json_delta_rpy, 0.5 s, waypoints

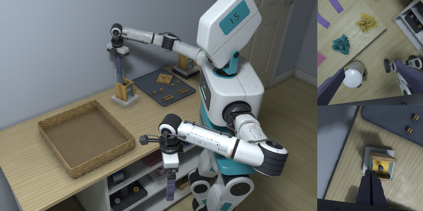R 537 -530 198, 0 0 -100, -75 66 0, 2. L 345 397 292, 0 0 -100, 0 -100 0, 128. Base. Camera 452 1139 1196, -7 -79 -60, -100 8 2

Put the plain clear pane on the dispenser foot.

{"right": {"position": {"x": 0.3, "y": 0.5, "z": -57.1}, "rotation": {"roll": 0.1, "pitch": -0.1, "yaw": 0.0}, "grip": 0.00}, "left": {"position": {"x": 0.0, "y": -0.1, "z": 0.0}}, "base": {"forward": -0.1, "left": 0.0, "turn_left": 0.0}}
